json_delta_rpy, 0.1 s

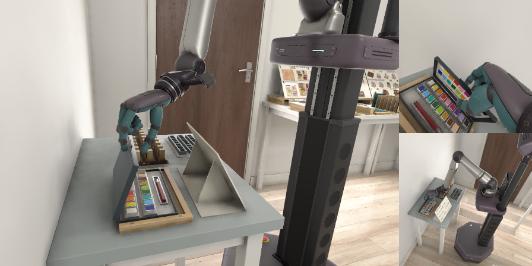R 616 9 117, 27 13 -95, 94 16 29, 18, tips 15 23 124, 15 70 125, 6 43 74, -10 40 66, -22 39 60. Base. Camera 774 505 300, -52 -81 -28, -85 53 5

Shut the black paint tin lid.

{"arm": {"position": {"x": -6.5, "y": 3.8, "z": -5.5}, "rotation": {"roll": 1.6, "pitch": -0.8, "yaw": 5.9}, "grip": 0.25, "thumb": {"thumb_x": -0.1, "thumb_y": -1.5, "thumb_z": 0.0}, "index": {"index_x": -0.2, "index_y": 1.6, "index_z": 0.0}}}
